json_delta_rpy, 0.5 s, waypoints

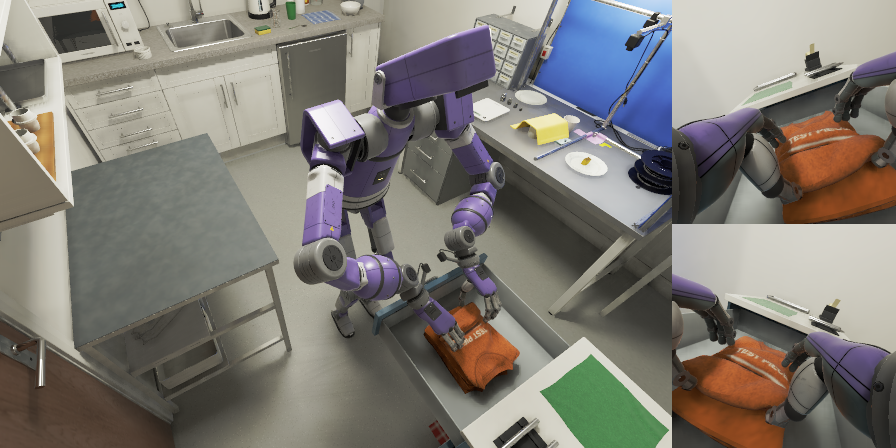R 504 -67 28, 28 30 -91, 95 4 31, 68, tips 15 5 125, 21 88 126, 4 88 125, -13 89 121. L 493 50 29, 33 -24 -91, -94 -14 -31, 68, tips 15 -6 124, 21 -88 126, 4 -88 126, -13 -89 121. Base. Camera 695 -566 973, -57 34 -75, 51 86 0

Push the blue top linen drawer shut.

{"right": {"position": {"x": -8.1, "y": -1.2, "z": 0.8}, "rotation": {"roll": -0.1, "pitch": 1.4, "yaw": 0.1}, "thumb": {"thumb_x": 0.2, "thumb_y": -0.3, "thumb_z": -0.2}, "index": {"index_x": 0.2, "index_y": 0.5, "index_z": -0.3}, "middle": {"middle_x": -0.1, "middle_y": 0.2, "middle_z": 0.0}, "ring": {"ring_x": -0.1, "ring_y": 0.1, "ring_z": 0.0}}, "left": {"position": {"x": -7.7, "y": -0.4, "z": 0.2}, "rotation": {"roll": -0.2, "pitch": 1.8, "yaw": -0.5}, "thumb": {"thumb_x": -0.2, "thumb_y": 0.8, "thumb_z": 0.3}, "index": {"index_x": 0.3, "index_y": 0.6, "index_z": 0.2}, "middle": {"middle_x": 0.0, "middle_y": -0.2, "middle_z": 0.0}, "ring": {"ring_x": -0.2, "ring_y": 0.2, "ring_z": 0.0}}, "base": {"forward": 0.0, "left": -0.1, "turn_left": 0.0}}
